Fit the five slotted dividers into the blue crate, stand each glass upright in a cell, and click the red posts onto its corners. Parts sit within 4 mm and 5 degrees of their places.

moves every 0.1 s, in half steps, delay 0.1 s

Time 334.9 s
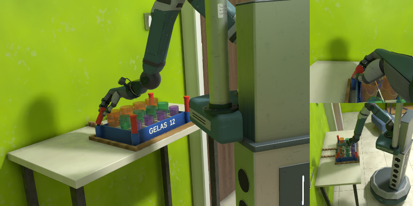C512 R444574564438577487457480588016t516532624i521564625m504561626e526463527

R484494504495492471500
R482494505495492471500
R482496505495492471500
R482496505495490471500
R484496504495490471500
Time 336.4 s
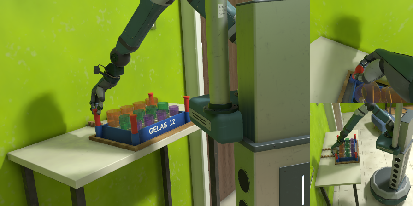C512 R437574566482595473442512581016t516532624i521564625m504561626e525464527

Rt500503499i500498499m500498499
Rt500501500i500499500m500499500
R501500497t500498500i500502500m500502500
Rt500496500i500504500m500505500
R500500500t500490500i500510500m500513500
Rm500512499
Ri500503500m500507499
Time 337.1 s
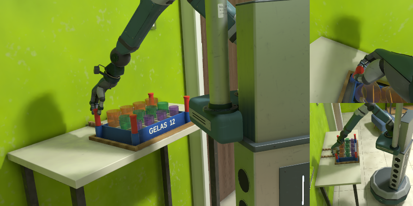C512 R437575566482595473442512581029t515525624i522571625m503569626e524464527

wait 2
Rm501499500
Rt500501500
hold
R500488500
R500466500
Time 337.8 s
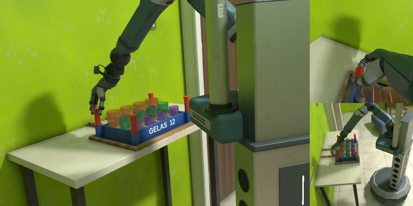C512 R437574566482595473442512581035t515522624i522572625m504572625e525464526

R502456499503496501500
R502466499508492503500
R499480498511488504500
R499488498516484505500
R501492497517484507500
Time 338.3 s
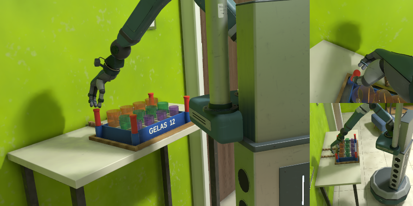C512 R437566566481596478437506577035t515522624i522572625m504572625e529460524

R503494496517484507500
R501496497520484508500
R501494497520484508500
R503494496520486508500
R503494496520488508500
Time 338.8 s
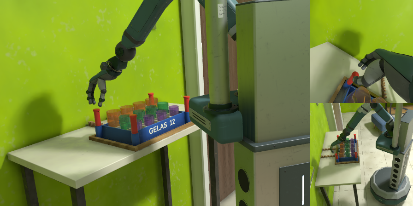C512 R438565566477597492426488567035t515522624i522572625m504572625e531458522

R501494497520488508500
R501494497520488508500
R501494497520488508500
R501494497518490509500
R501496497512494505500
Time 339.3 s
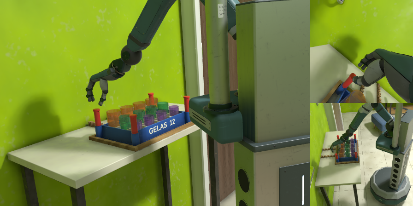C512 R438563566469595507421471554035t515522624i522572625m504572625e532458522

R501498497505496502500
hold
hold
R500500500500500500500
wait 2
R501502502
hold
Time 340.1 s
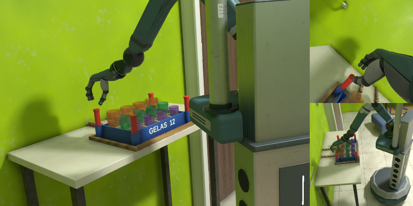C512 R438563565468594510420467551035t515522624i522572625m504572625e532458521

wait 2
Rt504502500i500504501
Rt527514498i501520500m499513503
Rt547535486i503545491m499539502
Rt548554469i504560477m500559493
Rt524563456i504548476m501562479
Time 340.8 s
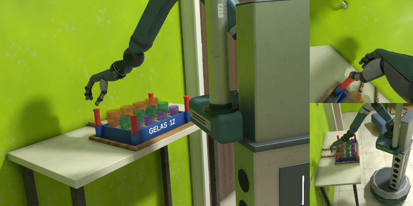C512 R438563566468594510420467551043t551541620i523602623m504596629e532458522

Rt497553460m501540480
Ri501509492
Rt493511491i499499501m500503497
Rt496495504i493478517m499478513
Rt493479512i490445527m499431514
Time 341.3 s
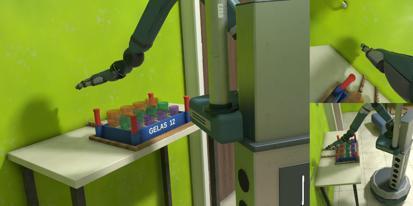C512 R438563566468594510420467551026t560602575i526639602m504647609e532458522

Rt482465513i493421521m501404481
Rt471456503i498428507m503421455
Rt471462496i500457497m503462453
Rt479476495i500484497
Rt490488495i500495499m500499492
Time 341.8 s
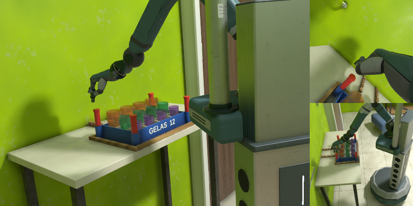C512 R438563566468594510420467551000t530553585i517550625m506544579e532458522

Rt495495497m500500497
R500504500t498498498i500498500
R500516500t499499499i500498499
R502524499t499499498
R503526501t499499499
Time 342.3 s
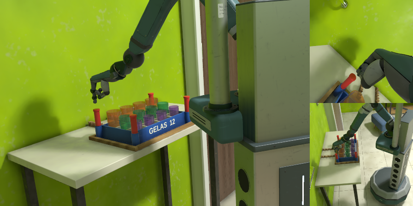C512 R438565565468594510420467551000t522545581i517548624m506544574e530459522

R503524501
R500518500
R500514500
R500512500i499503501
R500516500498500501500
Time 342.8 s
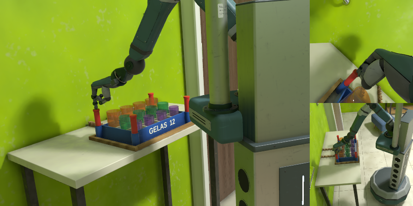C512 R438569566467594510421467551000t521544581i517548624m506544574e528461524

R500520500
R502524499499500498500i500501501
R502526499i500499500
R500528500
Ri501494498
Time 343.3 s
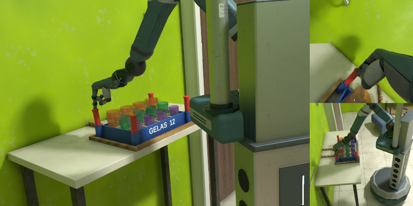C512 R438570565465593511421465551000t521544581i516553626m506544574e527461524

Ri501493498
hold
Ri502491497
hold
Ri501491497
Ri501492497
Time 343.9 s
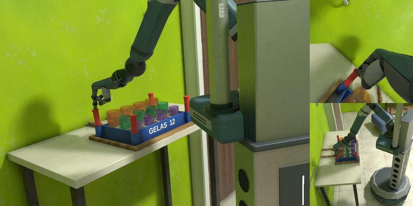C512 R438570566465593511422464551000t521544581i517550625m506544574e527461524

Ri501492497
hold
hold
R502534499
R502538499i501496498
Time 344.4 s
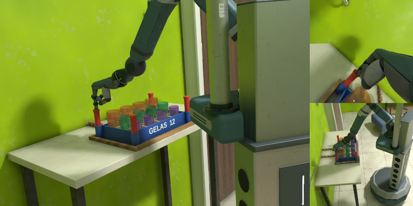C512 R438570566465593511422465551000t521544581i517546624m506544574e527461524

R502542499
R502546499i501497499
R501550497i501494498
R501554497
Ri500497499
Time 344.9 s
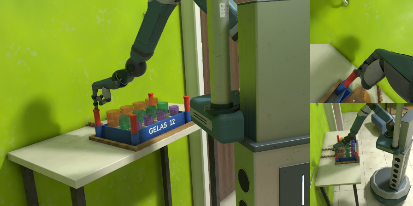C512 R438570566464593511422463551000t521544581i518546624m506544574e526462524

hold
hold
R502542499i500498499
R502530499i500498499
R500518500i500497499
R500506500i500497499
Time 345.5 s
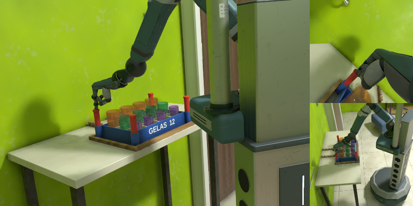C512 R438570566465593511422465551000t521543581i517546624m506544574e527461524

R500494500
R502484499496500497500i500499500
R500480500491504496500
R499486503486508494500i500502501
R497492504480510492500i499503501
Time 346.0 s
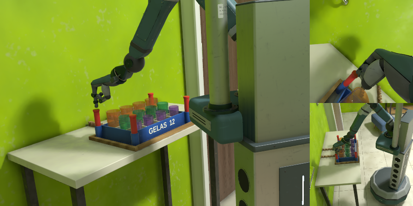C512 R438567565469595507421470554000t521544581i518545624m506544574e530459523

R495492503480512492500
R496492502480512492500
R499492503482512491500i500501500
R497492504482512491500
R497494504482514491500
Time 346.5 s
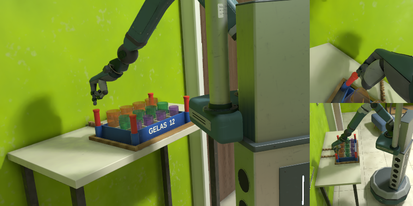C512 R437565565476597494426486565000t521544581i517547624m506544574e530459523

R499494503482514491500i500502501
R499494503486512494500i500502501
R500496500492506497500
R500500500
hold
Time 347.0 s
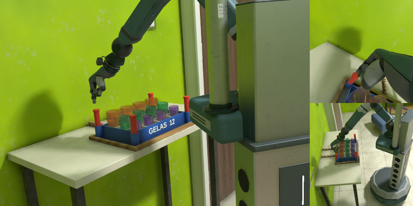C512 R437564565481597483432500574000t521544581i518547624m506544574e530459523

R501500502500500500500
Ri499501500
R500500500t499501507i499509502m500500504
Rt498493528i499524505m499504521
Rt495469542i500546503m498526543
Rt495446535i502550499m498551545
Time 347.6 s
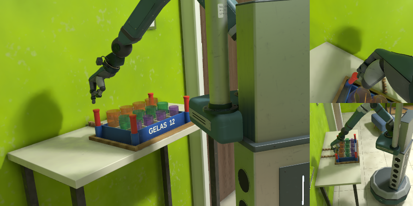C512 R437564566481597483432500574004t519538606i517567629m505547596e530459523

Rt496451517i504534497m499553530
hold
Ri503509497m500516500
Rt500495499m500510499
hold
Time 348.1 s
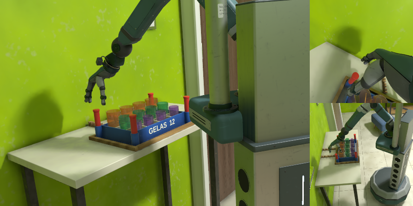C512 R437564566481597483432500574096t515489623i521604625m504602625e530459523

Ri500501500
hold
R500502500t500506501i500492501m500493500
R502516499t500512501i500485501m500487500
R502532499t500514501i500486500m500487500
